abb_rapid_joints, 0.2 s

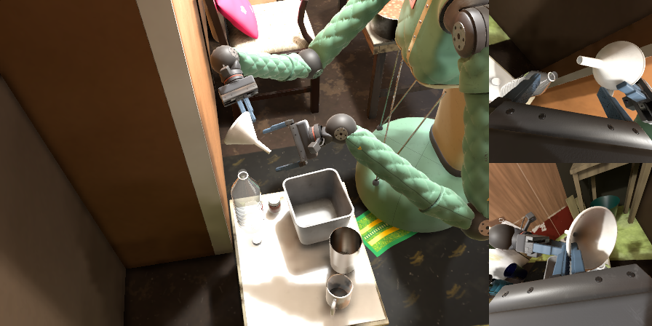R joints 41 -3 -31 94 79 -86 142, 721 247 854, -23 89 -40, 97 21 -10, 6. L joints -2 36 -5 137 11 -58 -103, 667 314 775, 94 -9 -32, 18 -68 71, 110. Torso joints 491. Camera 754 1245 1866, 0 -64 -77, -99 12 -10
T_ROB_R: MoveAbsJ [40.8,-2.6,-31.1,94.3,78.6,-85.9,141.9], vmax, fine, tool0;
T_ROB_R: g_MoveTo 5.6;
T_ROB_L: MoveAbsJ [-1.8,35.7,-4.8,137.4,10.9,-58.5,-103.3], vmax, fine, tool0;
T_ROB_L: g_MoveTo 109.7;
Set_torso [490.9];

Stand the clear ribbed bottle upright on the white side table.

T_ROB_R: MoveAbsJ [44.2,-1.5,-34.1,94.8,74.9,-87.8,140.7], vmax, fine, tool0;
T_ROB_R: g_MoveTo 6.2;
T_ROB_L: MoveAbsJ [0.1,36.2,-9.9,136.5,4.8,-62.4,-107.7], vmax, fine, tool0;
T_ROB_L: g_MoveTo 109.6;
Set_torso [492.0];
